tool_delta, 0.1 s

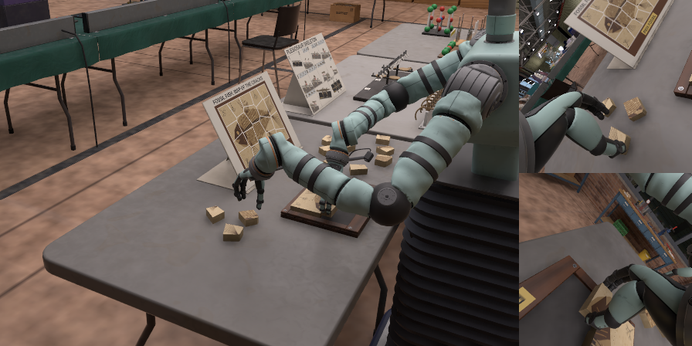R 210 717 1285, -1 100 1, -46 1 -89, 48, tips 14 9 104, 18 70 105, 4 70 105. L -10 668 1215, 0 100 1, 68 1 -74, 51, tips 13 -7 105, 18 -71 106, 3 -70 105. Base. Camera 771, 1 44 90, 100 -2 0

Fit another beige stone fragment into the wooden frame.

R500499504500500500485t501519497i500489499m499492499 L500500500500500500501t500501500i500500500m500500500 B500500500
